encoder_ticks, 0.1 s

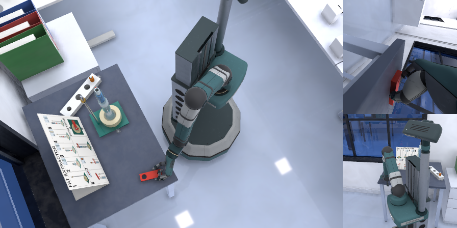R joints 90 43 125 -52 -69, 37 -571 15, -56 -64 -53, 75 -66 0, 21, tips 15 21 125, 15 72 125, 7 43 68. Torso joints 489. Base. Camera 325 -796 1959, -20 27 -94, 83 56 -1
3069,2533,3469,1453,1259,21,15,21,125,15,72,125,7,43,68,489,0,0,2048

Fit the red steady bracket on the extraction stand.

3071,2514,3458,1520,1302,7,15,28,124,15,66,125,7,44,67,489,0,0,2048
